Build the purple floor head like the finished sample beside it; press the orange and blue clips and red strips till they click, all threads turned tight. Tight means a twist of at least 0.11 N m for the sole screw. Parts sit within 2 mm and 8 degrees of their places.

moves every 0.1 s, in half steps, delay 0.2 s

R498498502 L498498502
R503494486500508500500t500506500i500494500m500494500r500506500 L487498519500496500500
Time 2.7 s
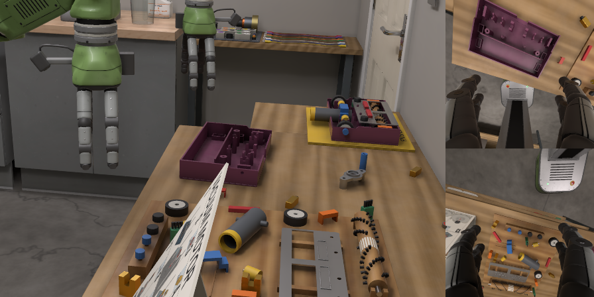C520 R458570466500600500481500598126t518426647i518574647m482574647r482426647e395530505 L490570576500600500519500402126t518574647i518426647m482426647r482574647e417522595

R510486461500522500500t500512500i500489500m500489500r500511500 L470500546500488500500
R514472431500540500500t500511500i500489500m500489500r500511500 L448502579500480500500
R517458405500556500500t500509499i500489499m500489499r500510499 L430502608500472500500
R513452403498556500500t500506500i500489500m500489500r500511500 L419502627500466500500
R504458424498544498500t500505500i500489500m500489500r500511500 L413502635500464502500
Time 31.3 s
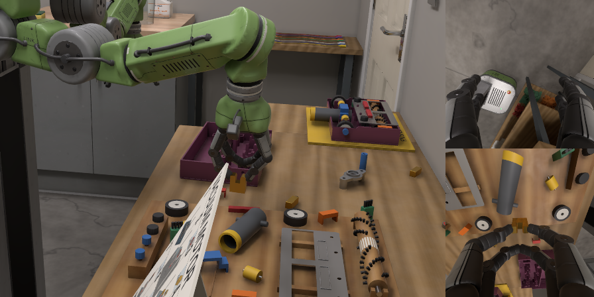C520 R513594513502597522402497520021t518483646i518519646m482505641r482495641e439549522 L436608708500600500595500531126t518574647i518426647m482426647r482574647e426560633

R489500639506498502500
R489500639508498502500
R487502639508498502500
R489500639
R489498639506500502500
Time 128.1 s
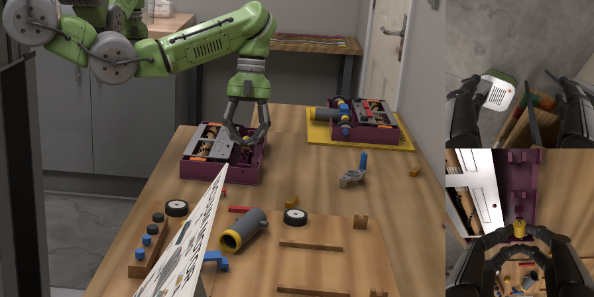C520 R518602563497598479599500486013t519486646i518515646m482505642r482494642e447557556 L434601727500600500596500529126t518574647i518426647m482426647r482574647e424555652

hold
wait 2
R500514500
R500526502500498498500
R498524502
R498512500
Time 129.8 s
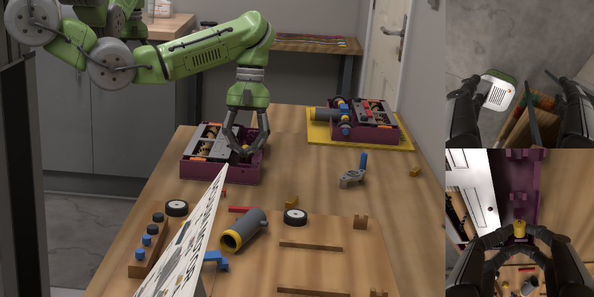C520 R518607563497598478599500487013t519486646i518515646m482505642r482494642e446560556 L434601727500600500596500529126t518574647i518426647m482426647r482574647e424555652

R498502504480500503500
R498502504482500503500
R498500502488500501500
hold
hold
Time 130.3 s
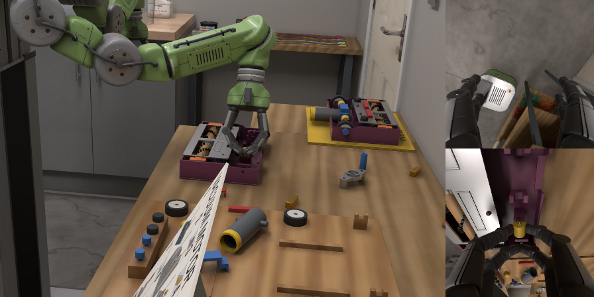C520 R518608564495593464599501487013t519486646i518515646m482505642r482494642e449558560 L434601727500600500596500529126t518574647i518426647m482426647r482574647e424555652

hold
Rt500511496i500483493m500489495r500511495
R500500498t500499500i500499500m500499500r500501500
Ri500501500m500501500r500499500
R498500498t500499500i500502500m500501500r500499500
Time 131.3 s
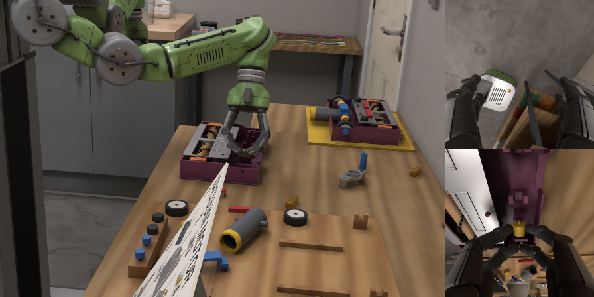C520 R518608564495593463599500487021t519481646i518518646m482508643r482491643e449558560 L434601727500600500596500529126t518574647i518426647m482426647r482574647e424554652

Ri500501500m500509503r500492503
Rm500508503r500493503
Rt500499501i500501500m500506502r500495502
R498490500r500497501
R498480500
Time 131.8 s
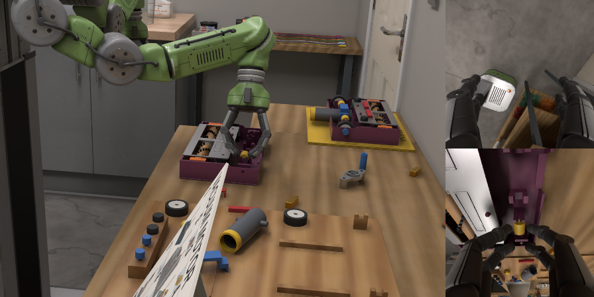C520 R518608564495593463599500487024t519480646i518520646m482518646r482482646e449558560 L434601727500600500596500529126t518574647i518426647m482426647r482574647e424554652

R498466498
R498460498r500499500
R498472498
R498490498
hold
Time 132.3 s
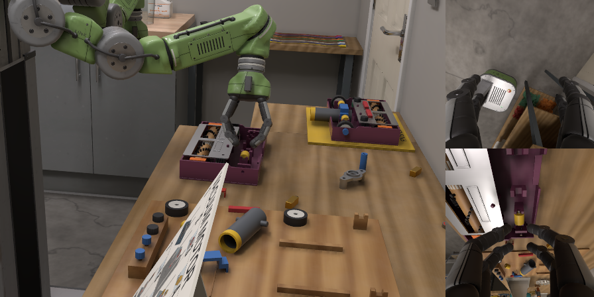C520 R518601564495593463599500487025t519479647i518520646m482520646r482480646e449555560 L434601727500600500596500529126t518574647i518426647m482426647r482574647e424554652

hold
R491492472502494502500i500501500m500501500r500499500
R479488443502486506500e473492473 Le500502500
R467492412502480508500
R462496388505474510500
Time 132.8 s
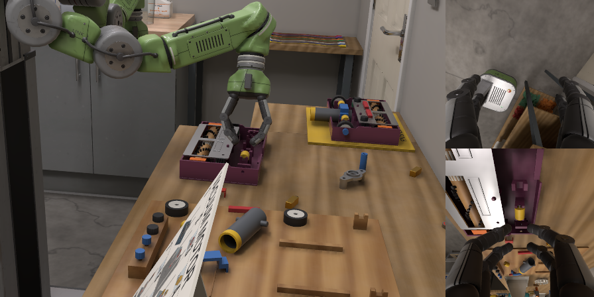C520 R516599558495593464600502492025t519479647i518521647m482520647r482479646e447554558 L434601727500600500596500529126t518574647i518426647m482426647r482574647e424555652

R459500378505472512500
R459500376503472512500
R459500376503472512500
R459498378503472510500
R459498378503472510500
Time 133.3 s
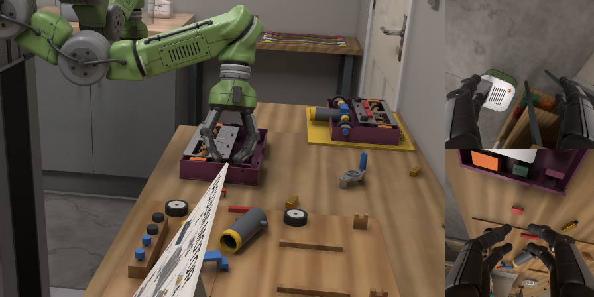C520 R506599527495594467598511517026t519479647i518521647m482521647r482479646e434556547 L434601727500600500596500529126t518574647i518426647m482426647r482574647e424555652

R457500376503472512500
R459500378503472510500
R462500386502474508500
R469508410500478508500
R479512439500484506500
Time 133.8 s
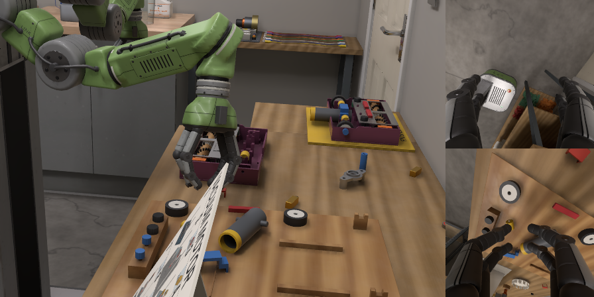C520 R496599495495595469589518542026t519479647i518521647m482521647r482479646e428557541 L434601727500600500596500529126t518574647i518426647m482426647r482574647e424555652

R490510470
hold
R498500500498500500500
R498498500
R500502500 L498500500
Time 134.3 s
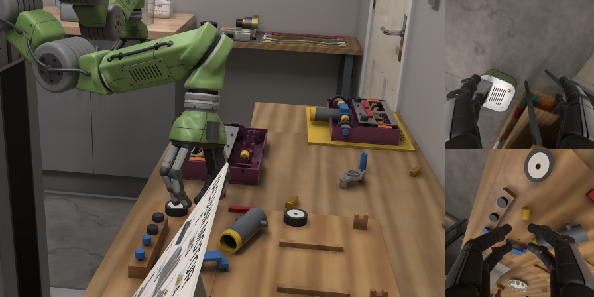C520 R493601487495595469585521549026t519479647i518521647m482521647r482479646e428558539 L434601727500600500596500529126t518574647i518426647m482426647r482574647e424555652

R500526504500504500500
R500552506500506500500
R500562504500504500500
R500556500
R498534500
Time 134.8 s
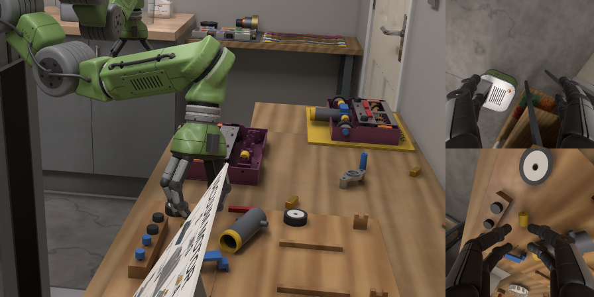C520 R493610488493595469586521546026t519479647i518521647m482521647r482479646e428561539 L434601727500600500596500529126t518574647i518426647m482426647r482574647e424555652

hold
hold
Rt500504500i500499501m500497500r500502500
R498502500t500506500i500493501m500492500r500508500
Ri500490500m500490500r500510500
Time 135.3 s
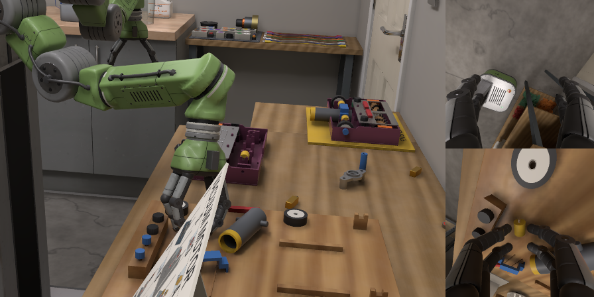C520 R493614488494595469586521546024t519480647i518520646m482520647r482479646e428562539 L434601727500600500596500529126t518574647i518426647m482426647r482574647e424555652

Rt500506500i500495500m500495500r500505500
Rt500501500i500501500m500496500r500505500
R498498498t500510496i500488496m500490496r500510496
R498480498t499518491i500476489m500479489r500521489
R498460500t499524487i500466481m500472482r500528483
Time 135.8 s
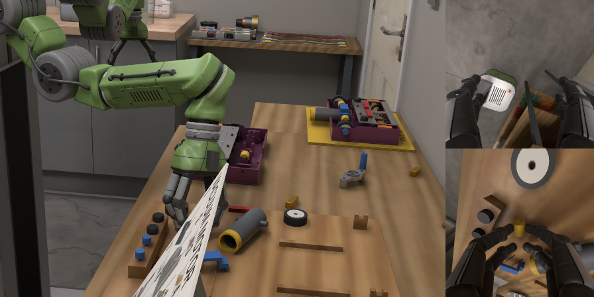C520 R493614488494595469586521546015t519485647i518516647m482510646r482490646e428562539 L434601727500600500596500529126t518574647i518426647m482426647r482574647e424555652

R500446500t500522489m500477486r500522487
R500446502t500522489i500466481r500522487
R501452510502492502500
R505460528504482506500
R516476565509462512500
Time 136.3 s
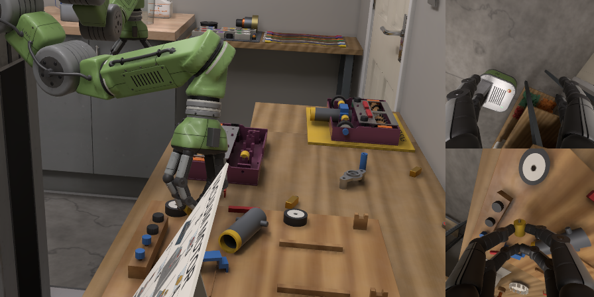C520 R493602489494595469585521548012t518486646i518515646m482505643r482495643e429558539 L434601727500600500596500529126t518574647i518426647m482426647r482574647e424555652

R525492601513442515500
R530498621515430517500
R533500628517426517500
R533500630517426515500
R533500630517426513500
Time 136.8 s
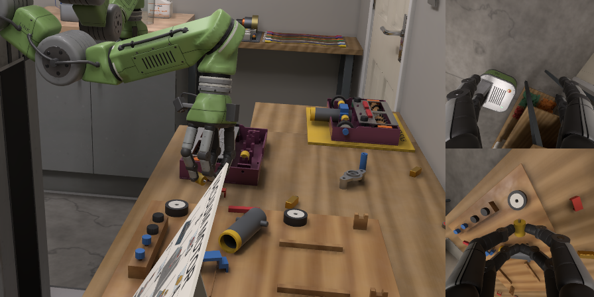C520 R500599515495597477546523586012t518486646i518515646m482505643r482495643e429554544 L434601727500600500596500529126t518574647i518426647m482426647r482574647e424555652

R533500630517424511500
R533500630517422509500
R533498630516424507500
R533498630516424505500
R535500628516422503500
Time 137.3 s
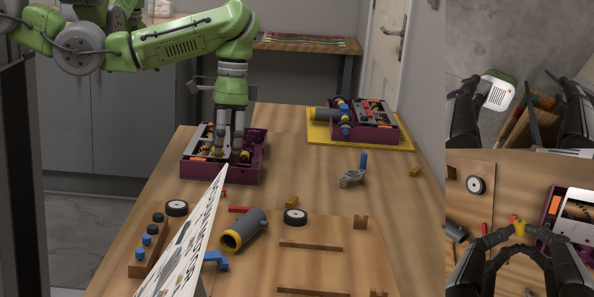C520 R509599551497599487477512597012t518486646i518515646m482505643r482495643e436551549 L434601727500600500596500529126t518574647i518426647m482426647r482574647e424555652

R535500628516422501500
R533498630516424501500
R533498630514424499500
R533498628514424495500
R531500623514426495500
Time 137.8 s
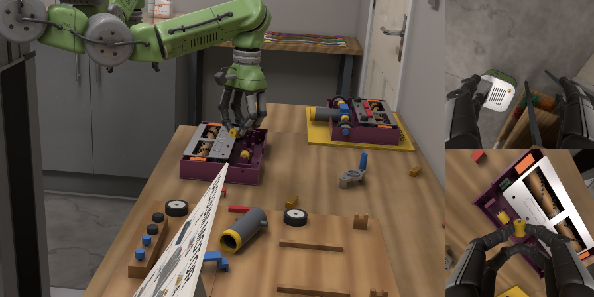C520 R518599586499600498419500558012t518486646i518515646m482505643r482495643e447547560 L434601727500600500596500529126t518574647i518426647m482426647r482574647e424555652

R523510595512440495500
R517518561510456495500i499466481
R508514530508478496500i499466481
Ri499466481
Ri498466481
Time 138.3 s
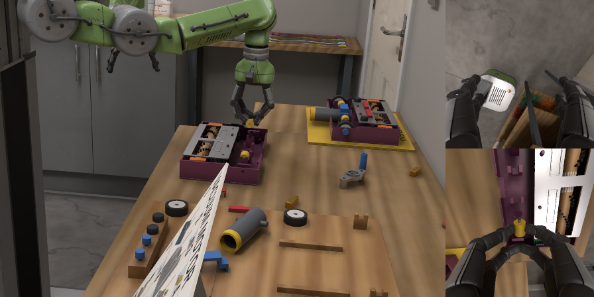C520 R524602608500600506401499514012t518486646i518515646m482505643r482495643e455545569 L434601727500600500596500529126t518574647i518426647m482426647r482574647e424555652

Ri498466481
R500502498i498466481
R500512498i498466481
R500520496t501522490i498466481
R500518496i498466481
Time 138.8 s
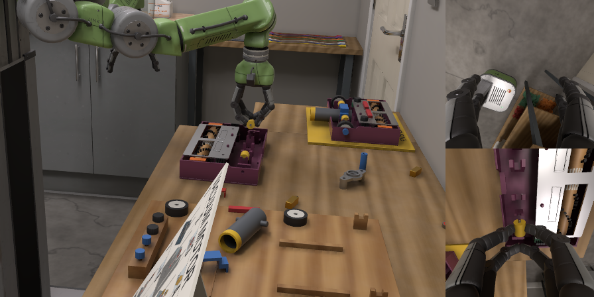C520 R524603608501600507401500514012t518486646i518515646m482505643r482495643e455546568 L434601727500600500596500529126t518574647i518426647m482426647r482574647e424555652

R500510498i498466481
Rt500522489i498467481
Ri498467481
R498500500i498467481
R498500502i498467481
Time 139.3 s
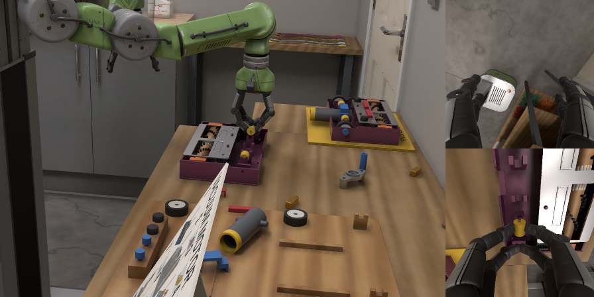C520 R524606608501600507401500515012t519486647i518514646m482505643r482495643e455547568 L434601727500600500596500529126t518574647i518426647m482426647r482574647e424555652

Ri498467481
Ri498467481
R498500498i498467481
R498502498504500500500i498467481
R498504496512500497500i498467481
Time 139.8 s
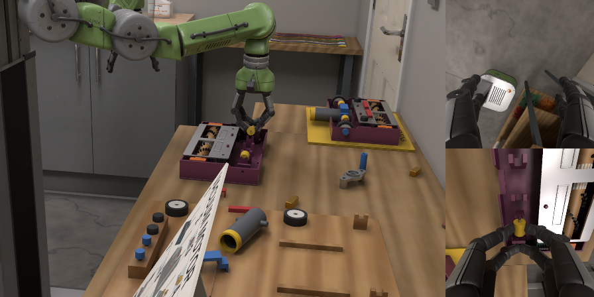C520 R524607608501600507401500515012t519486647i518514646m482505643r482495643e455547569 L434601727500600500596500529126t518574647i518426647m482426647r482574647e424555652

R498504494518500497500i498467481
R498502492520500497500i498467481
R498502492520500497500i498467481
R498504496514502497500i498467481
R498504498i498467481
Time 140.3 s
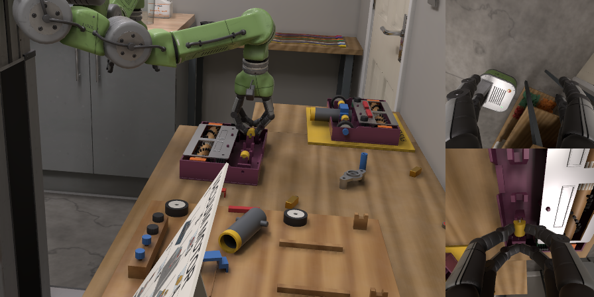C520 R524608607503598521401500514012t519486647i518514646m482505643r482495643e451552563 L434601727500600500596500529126t518574647i518426647m482426647r482574647e424555652

R498502498i498467481
Ri498467481
Ri498467481
Ri498467481
Rt500517492i499474487m500483491r500517491
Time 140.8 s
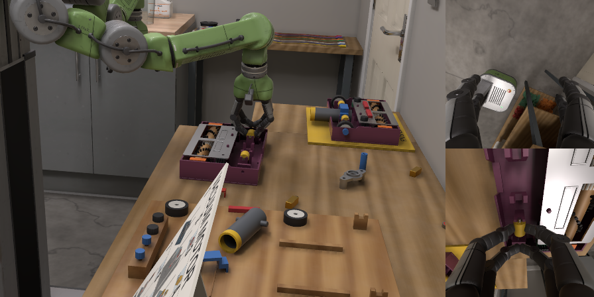C520 R524608607504597524401500515012t519486647i518514646m482505643r482495643e451552563 L434601727500600500596500529126t518574647i518426647m482426647r482574647e424555652

R498500498t500506498i500491497m500494498r500506498
R498502498t500499500i500501500m500501500r500499500
Rt500499500i500501500r500499500
Rt500498500i500501500m500501500r500499500
Rt500498500i500501500m500502500r500498500
Rt500495499i500504499m500507500r500493500
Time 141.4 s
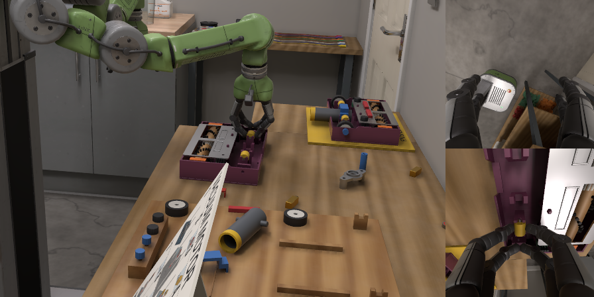C520 R524609607504597524401500515017t519484647i518517647m482507644r482493644e451553563 L434601727500600500596500529126t518574647i518426647m482426647r482574647e424555652

Rm500510502r500491502
Rt500498500i500503500m500510502r500491502
R498498498m500507502r500493502
R498490498m500504501
R498480498m500503501r500497501
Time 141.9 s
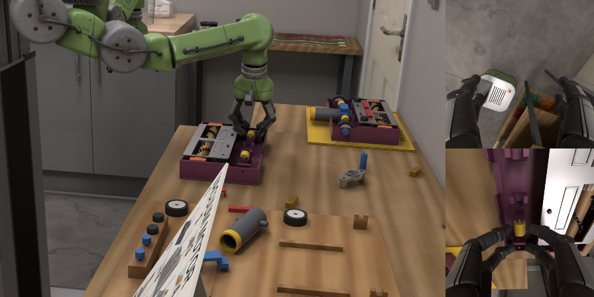C520 R524609607504597524401500515024t519480647i518520646m482518645r482483646e451553563 L434601727500600500596500529126t518574647i518426647m482426647r482574647e424555652

R498466500t499500500
R498460500
R498472498
hold
R498498498
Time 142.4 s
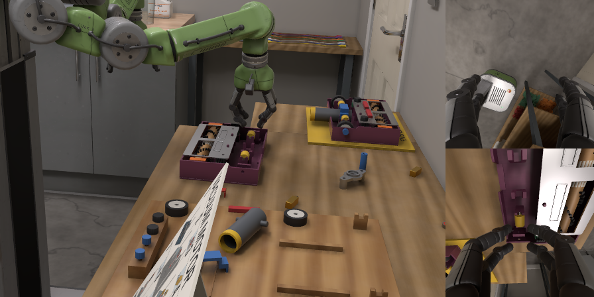C520 R524601607504597524401500515025t518480647i518521647m482520646r482480646e451550563 L434601727500600500596500529126t518574647i518426647m482426647r482574647e424555652

hold
R496498494t500497500i500502500m500503500r500497500
R487494473500498500500t500496500i500503500m500504500r500496500
R477490447498498500500
R463492416
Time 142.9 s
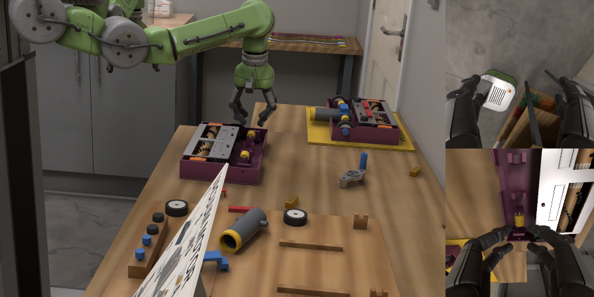C520 R523601605504597523401500515028t518478647i518522647m482522646r482478646e450551562 L434601727500600500596500529126t518574647i518426647m482426647r482574647e424555652

R452496392496498500500
R448500383
R448500381496498502500
R450500381494498502500
R450500381494496502500
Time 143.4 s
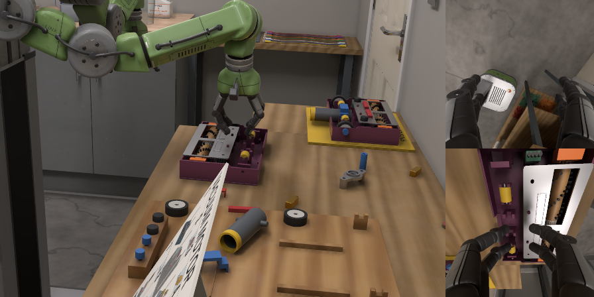C520 R512600578504598521401501513032t518476647i518524647m482524646r482476646e435553551 L434601727500600500596500529126t518574647i518426647m482426647r482574647e424555652

R450500381e451486479 Le500502500
R452500380494498502500
R459500378494498502500
R467502374494498502500
R467502374494498500500
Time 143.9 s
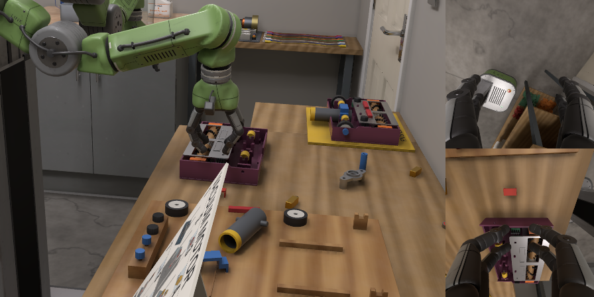C520 R500600546502598518401500511032t518476647i518524647m482524646r482476646e423551545 L434601727500600500596500529126t518574647i518426647m482426647r482574647e424555652

R463500376494498500500e497498486
R451500378494498502500
R444500383496498502500e495498486
R436500389496496502500e493500488
R434502397494496502500e493498488
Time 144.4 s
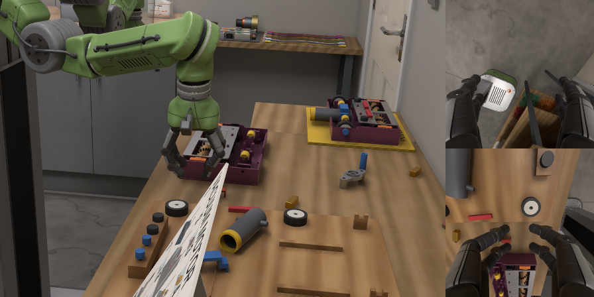C520 R489600513502599515400500509032t518476647i518524647m482524646r482476646e421549541 L434601727500600500596500529126t518574647i518426647m482426647r482574647e424555653

R448510421e495498490
R465518446496500500500e500502492
R483514473
R495504490
R500500498
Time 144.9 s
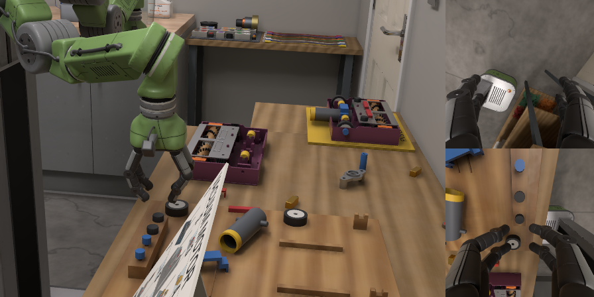C520 R478602495502599513400501508032t518476647i518524647m482524646r482476646e421549539 L434601727500600500596500529126t518574647i518426647m482426647r482574647e424555653

hold
hold
hold
R500516502
R500532504
R500536502
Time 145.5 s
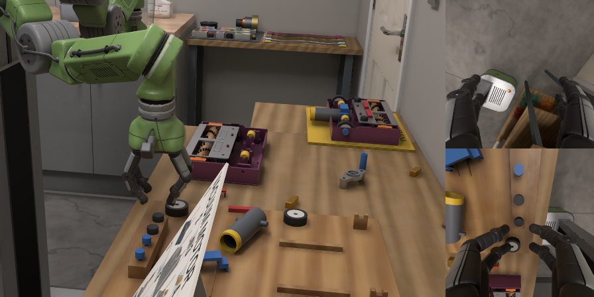C520 R478603495501599512400500508032t518476647i518524647m482524646r482476646e421550539 L434601727500600500596500529126t518574647i518426647m482426647r482574647e424555652

R500530500
R500518500
R500504500500500500500
hold
hold
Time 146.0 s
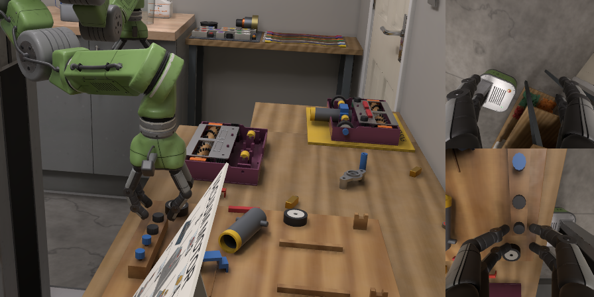C520 R478610495501599512400500508032t518476647i518524647m482524646r482476646e421553539 L434601727500600500596500529126t518574647i518426647m482426647r482574647e424555652

hold
R498500500
hold
R498502502
hold
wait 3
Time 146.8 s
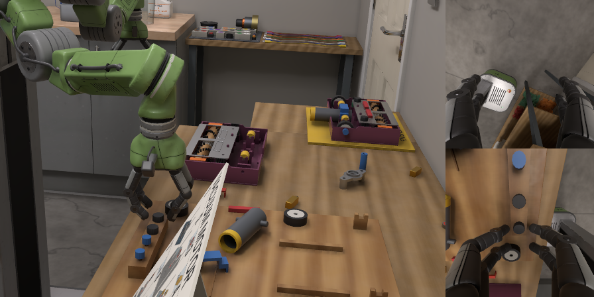C520 R478610496501599512400500508032t518476647i518524647m482524646r482476646e420553539 L434601727500600500596500529126t518574647i518426647m482426647r482574647e424555652

Re502508500
hold
Rt500506500i500494500m500495500r500505500
Rt500512500i500489500m500489500r500511500
Rt500512500i500488500m500488500r500512500
Rt500504499i500494499m500495499r500505499
Rt500513494i500480491m500483492r500517492
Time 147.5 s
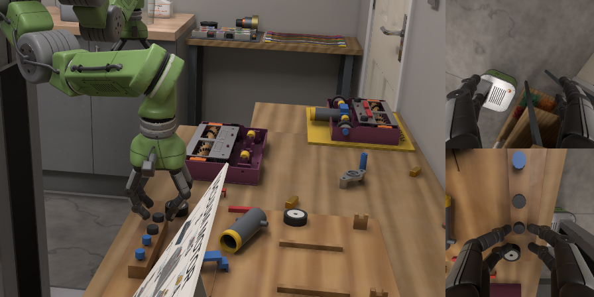C520 R478610496501599512400500508018t518484647i518517647m482518647r482482647e420554539 L434601727500600500596500529126t518574647i518426647m482426647r482574647e424556653

R498502500t500524486i500465478m500470481r500530481
R500490500t500531481i500458471m500464475r500536475
R500468500m500471479r500529479e504500498 Le500498500
R498452500t500532481i500457471m500469479r500531479
R498446500
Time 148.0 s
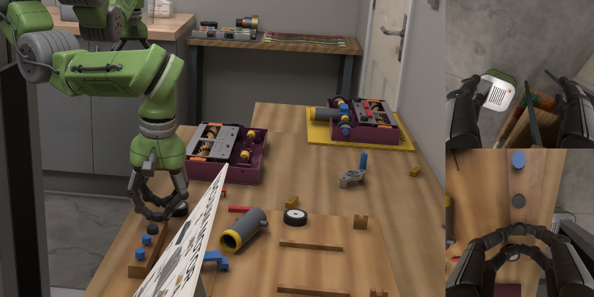C520 R478609496501599512400500508012t518486646i518515646m482505641r482495641e421554539 L434601727500600500596500529126t518574647i518426647m482426647r482574647e424556653

R511456515498482500500
R530474544496454500500t501529484i500459474m500472482r500528482
R548488576496428498500t501523488i500466481m500479488r500521488
R557496601496412498500t500517493i500474488m500487494r500513494
R550500617496404498500t500520491i500471485m500484491r500516491
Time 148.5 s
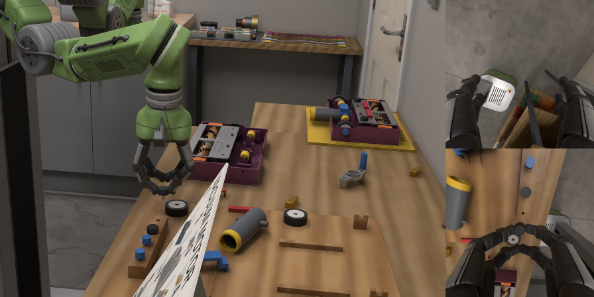C520 R482598502499600510401500485012t518486646i518515646m482505642r482495642e422549541 L434601727500600500596500529126t518574647i518426647m482426647r482574647e424555653

R537500626498402498500t500523489i500467482m500479488r500521488
R525500629500402500500t500527486i500463478m500475484r500525484
R525500629500400502500t500529483i500460474m500472481r500528481
R498502500502500500500t500530482i500458472m500470479r500530479
hold
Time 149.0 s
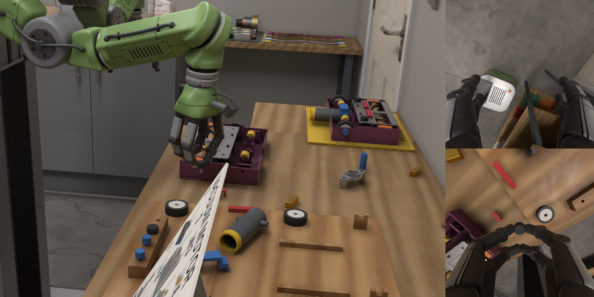C520 R492598527494600503434499425013t518486646i518515646m482505642r482495642e422547544 L434601727500600500596500529126t518574647i518426647m482426647r482574647e424555652

hold
hold
hold
R503502520500484500500t500526486i500462477m500475484r500525484e504506502
R510504540500468502500t500520490i500469484m500482490r500518490e510508503
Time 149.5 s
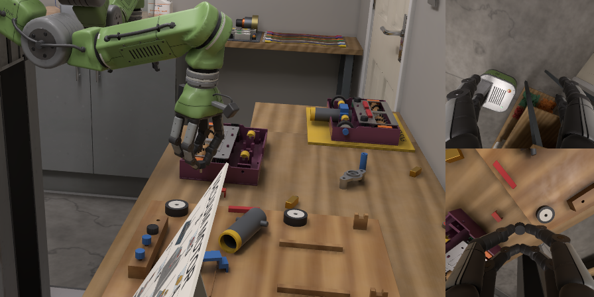C520 R492598527494600504434499425012t519486646i518515646m482505642r482495642e422547544 L434601727500600500596500529126t518574647i518426647m482426647r482574647e424555652

R498498498500500500500t500514494i500477490m500490495r500510495
hold
R498500498t500515494
hold
hold
R498490498
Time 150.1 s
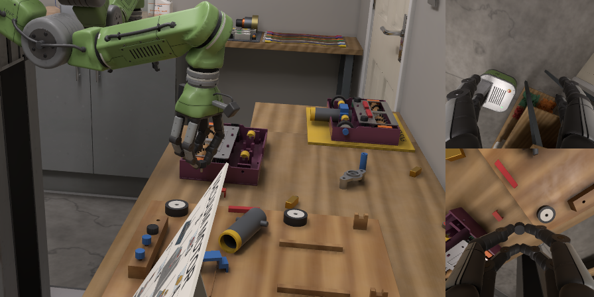C520 R492598527494600504435499424014t519485646i518515646m482506643r482495643e422547544 L434601727500600500596500529126t518574647i518426647m482426647r482574647e424555653

R498482498
R498480498e504496500
R498482498e504500500
R500486498e504500500
hold
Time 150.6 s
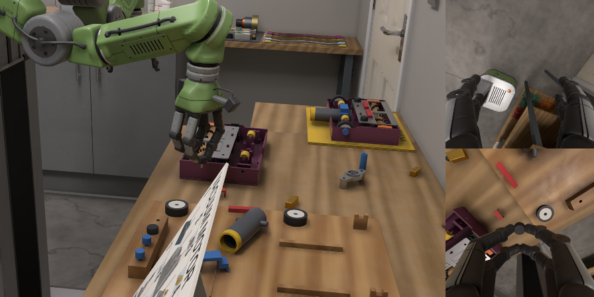C520 R492595527494600504435499424014t519485646i518515646m482506643r482495643e423546544 L434601727500600500596500529126t518574647i518426647m482426647r482574647e424556653

hold
hold
R505502518500484500500
R510508538500468502500
R513512547502462504500
